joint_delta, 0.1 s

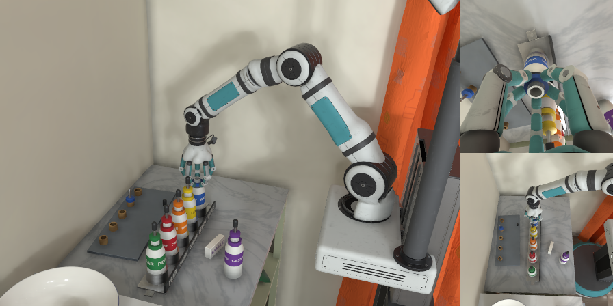R joints 16 36 94 0 50 -126, 615 -163 143, 0 -1 -100, -34 94 -1, 33, tips 0 -25 146, 24 -8 146, 15 20 146, -14 19 146, -24 -8 146. Torso joints 757. Base. Camera 139 1166 995, 23 -85 -46, -96 -28 4

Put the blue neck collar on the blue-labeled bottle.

R500504501500494500485t500511495i488506494m492487493r508487493l513504494 B500500500
